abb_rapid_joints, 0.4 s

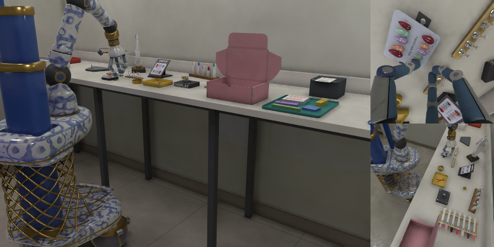R joints 45 17 42 106 -19 52 29, 514 -90 840, 18 -8 -98, 90 -39 20, 19, tips 0 -36 145, 7 4 147, -7 4 147. Torso joints 331. Base. Camera -1297 -922 1153, 92 24 -30, 24 -97 -1
MoveAbsJ [45.4,17.2,42.4,105.5,-19.4,52.1,29.1], vmax, fine, tool0;
g_MoveTo 19.1;
Set_thumb [0.0,-35.7,144.8];
Set_index [7.1,4.1,146.8];
Set_middle [-7.5,4.5,146.5];
Set_torso [331.3];
Set_base [0.0,0.0,0.0];

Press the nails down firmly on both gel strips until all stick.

MoveAbsJ [45.6,16.6,42.5,105.3,-18.9,52.5,28.7], vmax, fine, tool0;
g_MoveTo 20.0;
Set_thumb [0.0,-38.0,149.8];
Set_index [6.6,4.1,146.6];
Set_middle [-7.3,4.2,146.5];
Set_base [-0.1,0.1,0.0];
